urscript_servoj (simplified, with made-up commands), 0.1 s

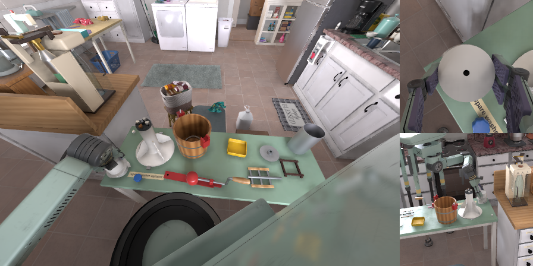R joints -95 85 87 139 118 85 -69, 619 187 706, 44 21 -88, 43 -90 0, 69. Torso joints 495. Base. Camera 224 -34 1218, 56 -28 -78, -45 -90 0
servoj([-1.6580, 1.4915, 1.5136, 2.4310, 2.0512, 1.4869, -1.2089])
rq_move(109)
set_torso([0.495])
set_base([0.000, 0.000, 0.0000])

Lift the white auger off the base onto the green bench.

servoj([-1.6564, 1.4903, 1.5183, 2.4320, 2.0572, 1.4883, -1.2151])
rq_move(60)
